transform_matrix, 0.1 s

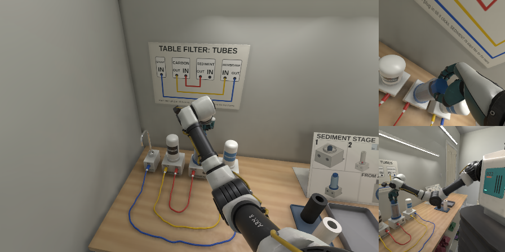R 574 -488 237, -1 0 -100, 69 -72 0, 36, tips 16 22 124, 24 74 126, 6 73 125, -10 40 59, -21 40 53. Base. Head -36 33. Camera 67 -57 725, 68 -49 -55, -58 -81 0
matrix: 0.724 0.690 -0.007 0.574 0.690 -0.724 -0.001 -0.488 -0.006 -0.004 -1.000 0.237; gripper: 0.036; thumb: 0.016 0.022 0.124; index: 0.024 0.074 0.126; middle: 0.006 0.073 0.125; ring: -0.010 0.040 0.059; little: -0.021 0.040 0.053
base: 0.000 0.000 0.000
head: -0.621 0.575

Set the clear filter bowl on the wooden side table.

matrix: 0.282 0.959 -0.004 0.573 0.959 -0.282 0.005 -0.488 0.004 -0.005 -1.000 0.238; gripper: 0.021; thumb: 0.017 0.055 0.113; index: 0.022 0.055 0.121; middle: 0.006 0.055 0.119; ring: -0.010 0.041 0.057; little: -0.021 0.041 0.051
